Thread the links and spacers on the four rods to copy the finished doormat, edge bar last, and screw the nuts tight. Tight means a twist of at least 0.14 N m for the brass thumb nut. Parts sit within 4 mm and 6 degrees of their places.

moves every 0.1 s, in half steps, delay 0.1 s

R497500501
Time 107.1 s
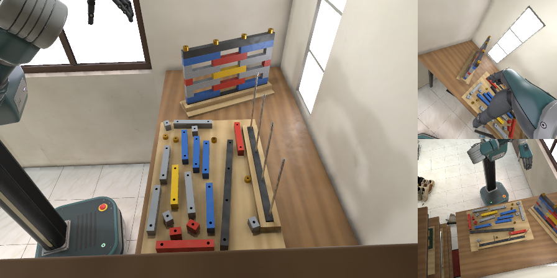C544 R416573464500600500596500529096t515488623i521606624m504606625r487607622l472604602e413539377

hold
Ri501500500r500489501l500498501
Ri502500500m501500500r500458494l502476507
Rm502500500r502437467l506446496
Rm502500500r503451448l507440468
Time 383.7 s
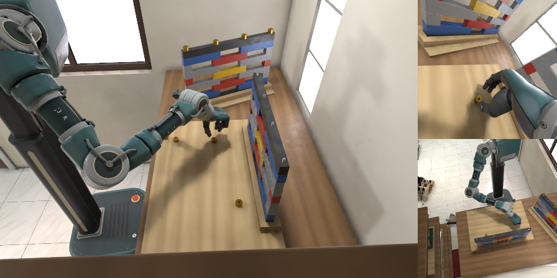C544 R496666437500600501569499573030t515524624i524570626m507569626r490540566l478539560e430619352

R499498502
hold
R497500501
R497514501
R497528501
R496538503
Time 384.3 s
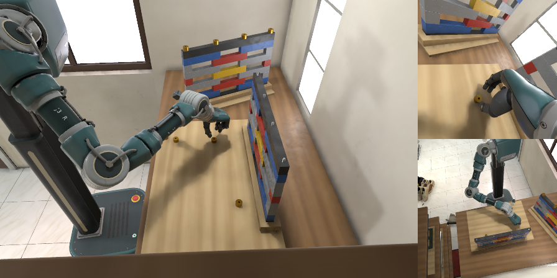C544 R496669437500600501569499573030t515524624i524570626m507569626r490540566l478539560e429620353

R496540503t500503500i500497500m500497500
R497534501t500505500i500494500m500494500
R497524501
Rt500505500i500494500m500494500
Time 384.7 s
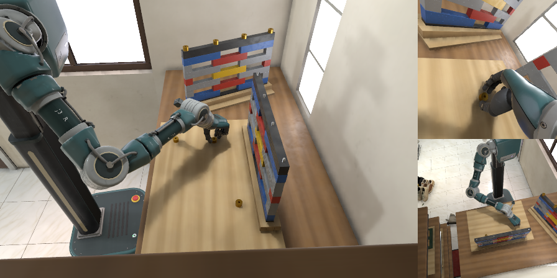C544 R496676437500600501569499573021t515528624i524565626m507564626r490540566l478539560e428622354

Rt500504500i500494500m500494500
R499500502t500502500i500494500m500494500
R499500502t500499500i500494500m500499499
R497498501t500508498i499497499m499496498
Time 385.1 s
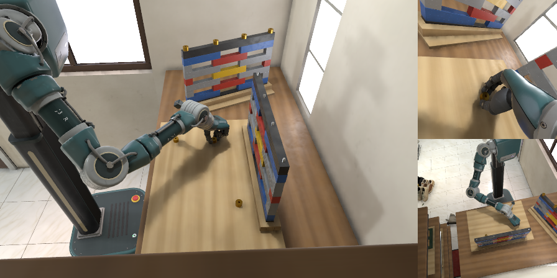C544 R496677437500600501569499573016t515528625i525559626m507560626r490540566l478539560e428622355

R497482501t501515496i498496498m499494497r500500498l501501498
R497462501t501515496r500500497l501501497
R501434498i499495497r500500497
R505418496500498500500i499494498r500500497l501500498
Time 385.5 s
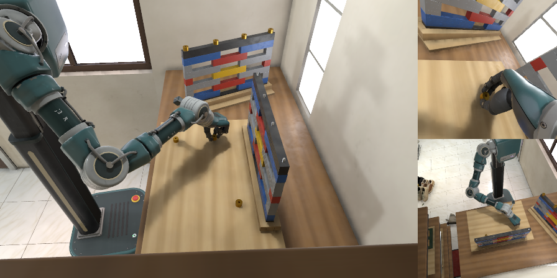C544 R496670437500600501569499573014t516531624i524560625m506560626r490540563l479540557e429620353

R513410489500488500500i499493498m500493497r500500497l501500498
R518410480500478500500i499494498m500494497l500500498
R525406471500472500500m500493497r500500497l500500498
R527402467500470500500l500500498
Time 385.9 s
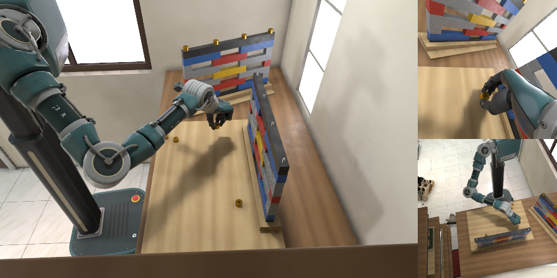C544 R500651433500600501559499581014t516531624i524560625m506560625r490540560l479540554e435611348

R530400466500470500500t500513496r500501497l500501498
R530400466500470500500l500501498
R530400466500470500500m500494498
R531400465499468502500r500501499l500501499
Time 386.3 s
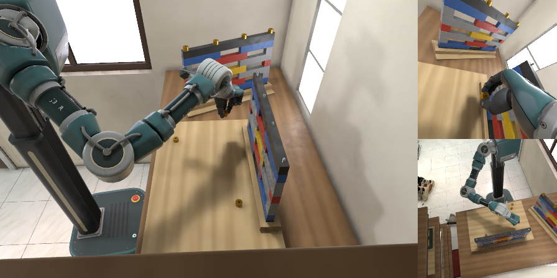C544 R506631425501600501540499592014t515531624i524560625m506560626r490541557l478541552e441601346

R531402465499468502500t500512496l500501499
R532404467500466500500t500513496r499502499
R534414471500466500500t500512496
R540424477500466500500t500512497
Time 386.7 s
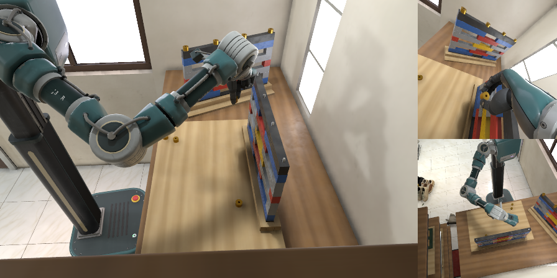C544 R513612418500600501517499599014t515531624i524560625m507561626r490542556l478542551e449591350

R556438481500478500500t501512497
R573448483t501514496i499493498m499492497
R578472491t501516495m499492496
R572496498t501517495i498492498m499491496
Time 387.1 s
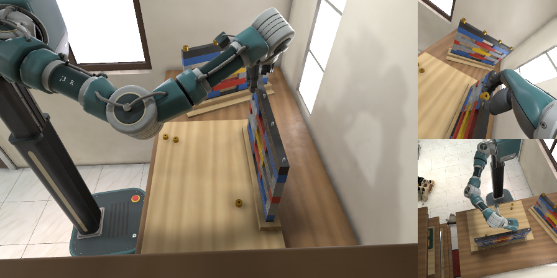C544 R527601414500600502507498600014t515531624i524559625m506560626r490543556l478542551e457580361

R553514504m500491496
R533518502i498492497
R513512501
hold
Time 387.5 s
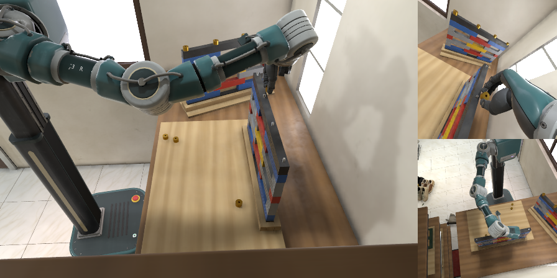C544 R536604414500600502507498600014t515531624i523559625m506560625r490543556l478542551e461575370

R496500503498500499500t501512496i499495498m500494497
hold
hold
Rt500512497
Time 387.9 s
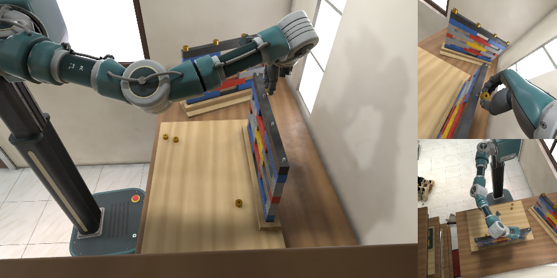C544 R536604414500600501507499600014t515531624i524560625m506560625r490543556l478542551e461575370

hold
R495498502
hold
R495498502
hold
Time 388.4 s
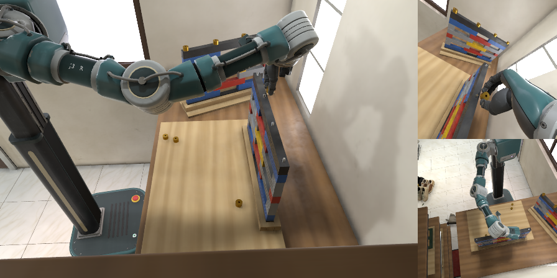C544 R536604414500600501507499600014t515531624i523560625m506560625r490543556l478542551e461576370

hold
R483502502499500497500
R471504502
R474506502499500497500
R485502503
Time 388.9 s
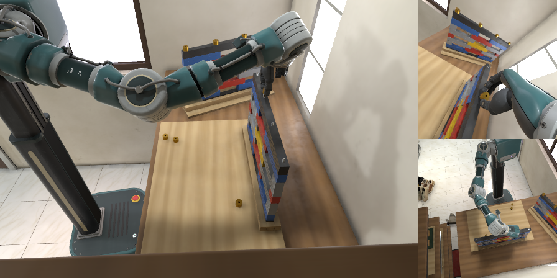C544 R532605414502600500507500600014t515531624i523560625m506560625r490543556l478542551e459579365

R494502503
R496502503
R496502503
R496502503
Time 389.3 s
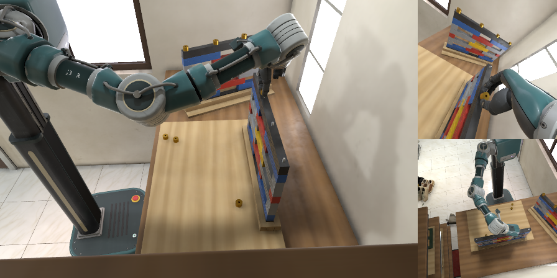C544 R532606415502600500507500600014t515531624i523560625m506560625r490543556l478542551e459580365

R497502501
R497504501
R496504503
R496504503
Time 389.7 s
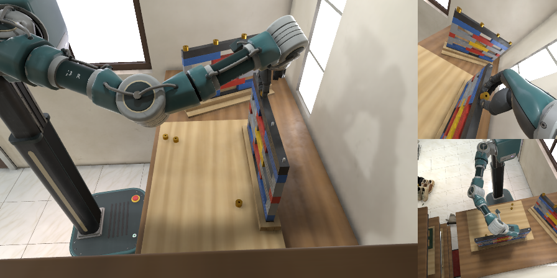C544 R532607415502600500507499600014t515531624i523560625m506560625r490543556l478542551e459581365

hold
hold
hold
R495502502
R495506502
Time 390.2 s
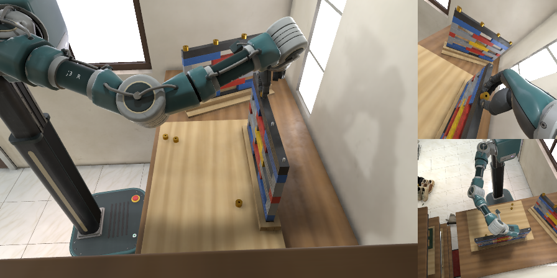C544 R532608415502600500507499600014t515531624i523560625m506560625r490543556l478542551e458581365

hold
hold
hold
R497500501499540502500m500495499e485512469
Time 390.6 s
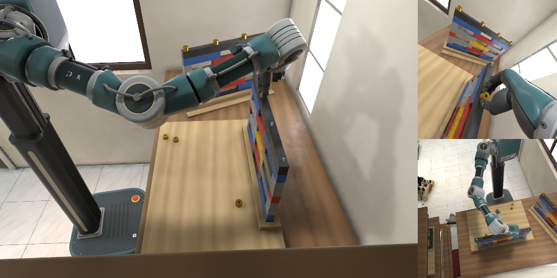C544 R532608415502600500507499600014t515531624i523560625m506560625r490543556l478542551e458581365

R496500503499580502500t500511497i500496499
R495500502502602501500t501511497
R495502502501604498500t502511497m499493497
R496502503501604498500t502510497m499494497
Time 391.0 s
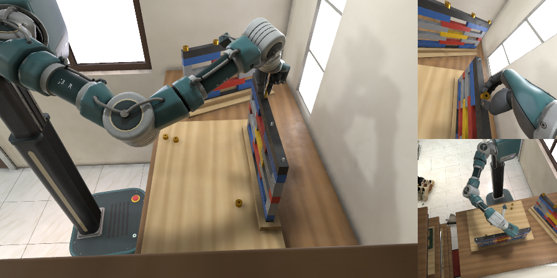C544 R532608415500600500564500576014t514531624i524560625m507561626r490543556l478542551e452586353

R495502504500602500500
R497500505500602500500t502509498m500494498
R497500505498604499500t502510498i499495499m500493498
R498500504498604499500t502512497e524498548
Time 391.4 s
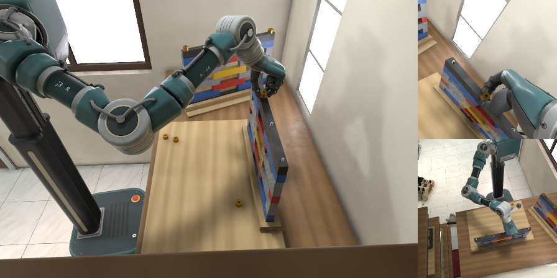C544 R532608415500600500599500515014t514531624i524560625m506561626r490543556l478542551e452588354

R498500504498604499500
R498500504498604499500t502509497m500494498
R497500505498602499500t502506498i499496498m500496498
R497500505497588501500t501505499i499497499m500496499r500500501l501500501
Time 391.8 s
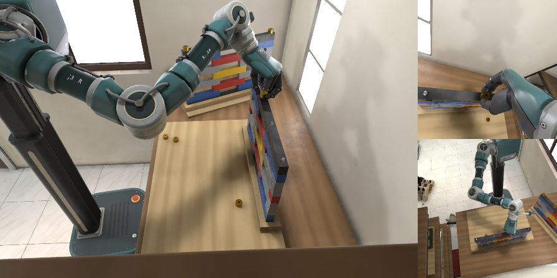C544 R532609415500600501584500445015t515531624i524560625m507561626r490543556l478542551e458587369

R495500504497574501500i499498499r500499502l501499502e520484571
R495500504497566501500t502509498i499496499m499494498e520462555
R497502505497566501500t503511497i499495498m499493497e523422540
R497502505498570499500t503509497r500501499l500501499e525394541
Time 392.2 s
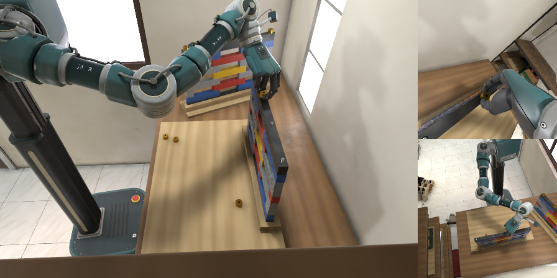C544 R532609415500600499547500412014t515532624i524560625m506562626r490542558l479541553e462579380

R499500502500570500500t502506499i499496499m500495499e518404554
R497498501500548500500t500502500i500498500m500499500r500500499l501500500e510440544
R496498503500516500500t499499500i500500501m500501500r500499501l500499501
R496498503500464500500t499498500i500501500m500501500
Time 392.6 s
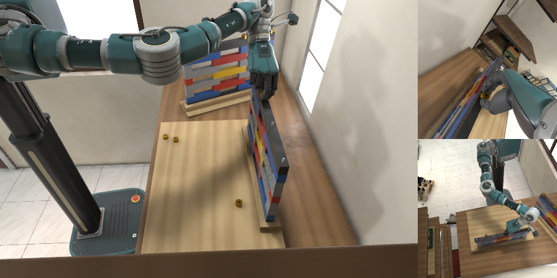C544 R532609415500600499516499401016t515531624i525562626m506563626r490542557l478541552e465565386

R496498500502422501500t499497500i499501500m500501500
R496498500502402501500t500497500i499501499m500502500
R495498502500398500500i500502499m500503499e477498401
R495498504500396500500t500499500i500502499
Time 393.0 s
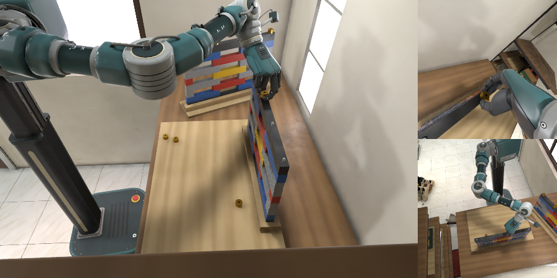C544 R532609415500600499570499429021t515528624i524564626m506565626r490541558l478541553e462566368

R496498503502396501500m500501500
R497498501502398501500e464502416
R498498499502398501500i500501500m500501500r500500501l501500501
R497498501502398501500m500500499r500500502l501499503
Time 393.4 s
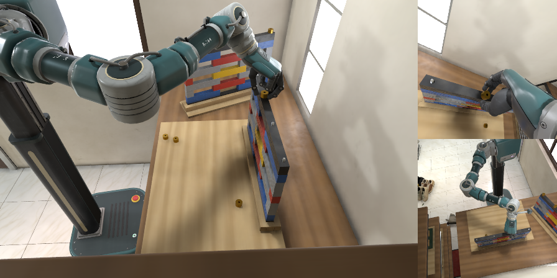C544 R532609415500600499600500494023t515528624i524566625m506567626r490541558l478541553e455566351

R497498501503398499500l501498503
R498496499503402499500r500500502l501498503
R498498499503408499500r500500502l500500502
R500498500502412501500r500500502l500500502
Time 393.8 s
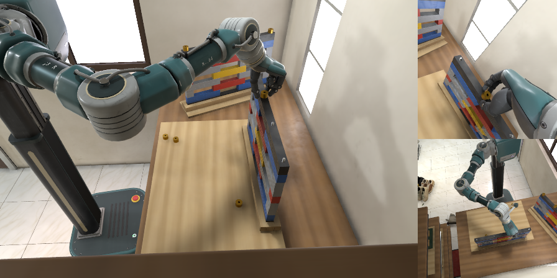C544 R531609415500600499580500560024t515528624i524566625m506567625r490541561l479539557e451568345

R500498500502412501500r500500502
R499498502502408501500r500500502l500500502e525506546
R499498502500402500500r500500502
R498496504501418498500t500505500i500496500m501496500r500499503
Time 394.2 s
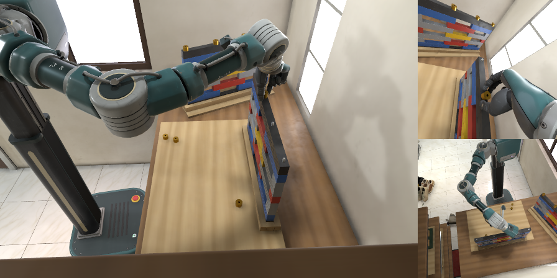C544 R532609414500600500528500596024t515528624i524566625m506567625r490541564l478539559e456570354

R495498504503456499500
Rt500502500i499496500m500496500
R496498500500502500500t501503499i499500500m499500500
R497498501498522499500t501508498i499499499m500498499r500500498l501500499
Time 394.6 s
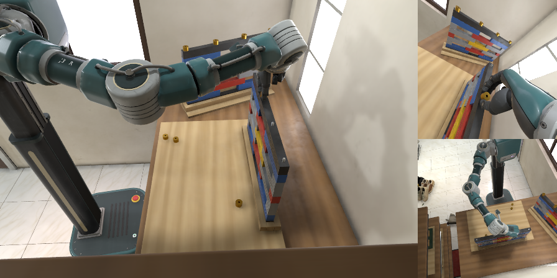C544 R532608415501600501509499600018t515530625i523562625m506564625r490540566l478539559e458570358

R496500503497558501500t501513496i499496498m500495497r500500497l501500497
R496498503498586499500t501515495i499495498m500494497r500500497
R496498503501594498500t502514496i500495499m500494498r500500497l501500497e470486442
R495498504501592498500t503514496i499494499m499493498r500500497
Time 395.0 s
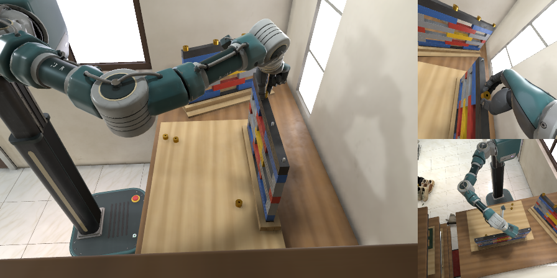C544 R532609415500600500557500582014t514533624i523562624m506563625r490540563l479539556e452569347

R495498504501592498500i499493498m499492497r500500497l501501498
R497498505500592500500t503514496i499492498m499491497r500500497l500500498e497492496
R498498504500594500500l500500498
R498498504498602499500t502515495m500492497r500501497l500500498
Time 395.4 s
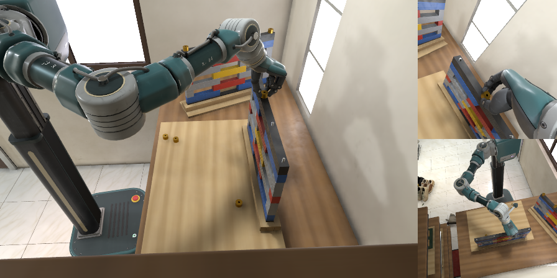C544 R532609415500600500595500531014t515533624i524561625m505563625r490540559l479539553e452566346

R498498504498610499500
R498498504498616499500
R499498502498618499500r499501499l500501499e542496594
R497498501497618501500
